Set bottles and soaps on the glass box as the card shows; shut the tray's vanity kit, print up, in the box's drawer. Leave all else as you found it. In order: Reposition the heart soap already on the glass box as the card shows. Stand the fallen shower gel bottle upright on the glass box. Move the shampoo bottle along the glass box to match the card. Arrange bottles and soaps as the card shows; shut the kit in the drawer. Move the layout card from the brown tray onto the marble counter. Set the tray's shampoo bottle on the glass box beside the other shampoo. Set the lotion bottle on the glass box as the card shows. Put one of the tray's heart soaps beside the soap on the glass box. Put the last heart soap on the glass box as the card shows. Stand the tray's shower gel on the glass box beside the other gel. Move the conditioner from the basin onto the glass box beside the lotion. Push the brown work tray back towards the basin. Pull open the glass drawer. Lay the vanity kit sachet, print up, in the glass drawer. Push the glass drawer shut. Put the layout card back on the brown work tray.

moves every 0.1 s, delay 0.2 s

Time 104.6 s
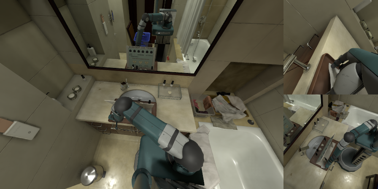C555 R428740338508598520406501534056t515498625i515596625m506543575e476605304 E508555

hold
R503512501
R503506501
R503500501
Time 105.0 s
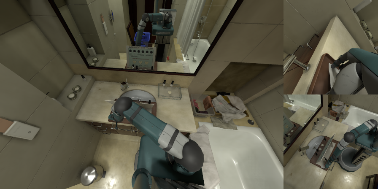C555 R428740338508598520406501534056t515498625i515596625m506543575e476605304 E508555

R503500500
Ri504498500
R502501499i503497500
R501502500
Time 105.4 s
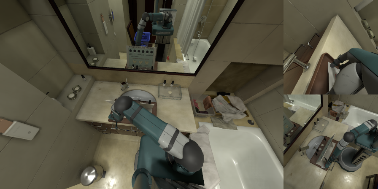C555 R430739338511598518406504534057t515498625i519597626m506543575e478604304 E508555

R500500500500500500500i501496501
Ri500496501
hold
Ri498498500
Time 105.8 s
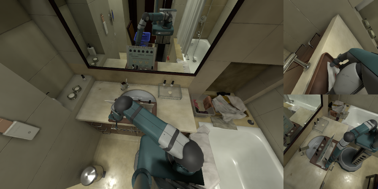C555 R430739338511598518406504534056t515498625i521595626m506543575e478603303 E508555

Ri497498500
Ri497498500
R501493501i496499500
R501482501499500499500
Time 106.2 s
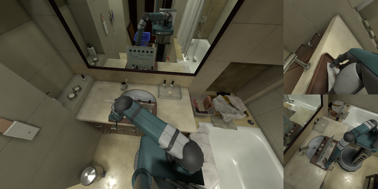C555 R430739337511598518406504534055t515498625i518594626m506543575e478603303 E508555

R501473499499499498500i498501500
R500470497
R498469496i500502500
R498468496500499500500
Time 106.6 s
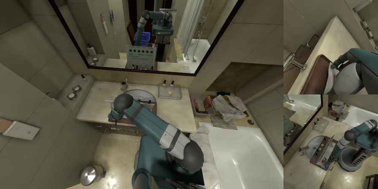C555 R430731337513598517406506533055t515498625i515594626m506543575e479594302 E508555

R498467495
R498467495500499500500
R498471495
R498477496
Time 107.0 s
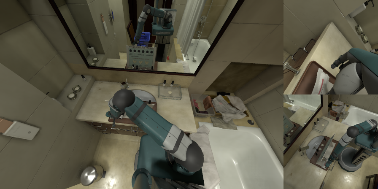C555 R429717335512598518405506532056t515498625i515596626m506543575e482582299 E508555

R499486498
hold
hold
R500500500
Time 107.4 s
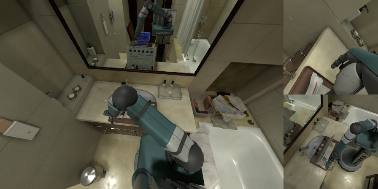C555 R429709334512598517405506531056t515498625i515596626m506543575e484576297 E508555

hold
hold
hold
hold
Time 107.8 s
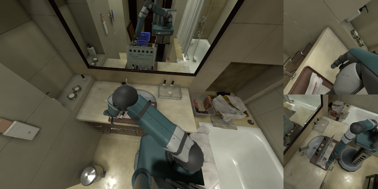C555 R429709334512598517405506531056t515498625i515596626m506543575e484576297 E508555

hold
hold
hold
hold
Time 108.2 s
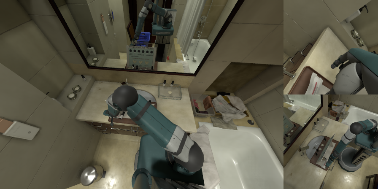C555 R429709334512598517405506531056t515498625i515596626m506543575e484576297 E508555

hold
hold
hold
hold
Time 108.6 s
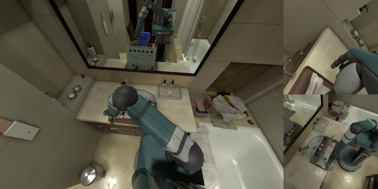C555 R429709334512598517405506531056t515498625i515596626m506543575e484576297 E508555

hold
hold
hold
hold
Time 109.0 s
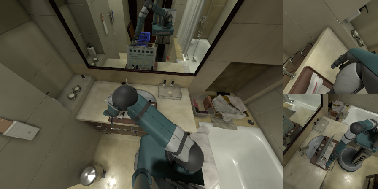C555 R429709334512598517405506531056t515498625i515596626m506543575e484576297 E508555

hold
hold
hold
hold
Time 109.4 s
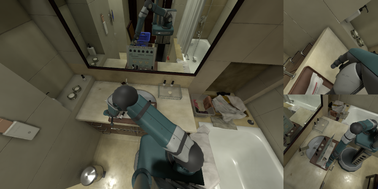C555 R429709334512598517405506531056t515498625i515596626m506543575e484576297 E508555

hold
hold
hold
hold
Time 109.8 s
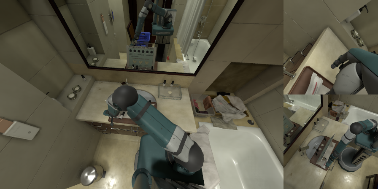C555 R429709334512598517405506531056t515498625i515596626m506543575e484576297 E508555

hold
hold
hold
hold
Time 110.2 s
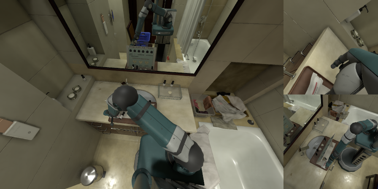C555 R429709334512598517405506531056t515498625i515596626m506543575e484576297 E508555

hold
hold
hold
hold
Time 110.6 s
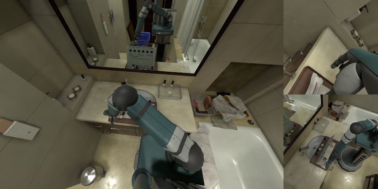C555 R429709334512598517405506531056t515498625i515596626m506543575e484576297 E508555

hold
hold
hold
hold
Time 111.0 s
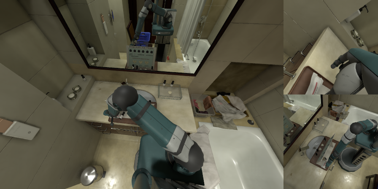C555 R429709334512598517405506531056t515498625i515596626m506543575e484576297 E508555

hold
hold
hold
hold
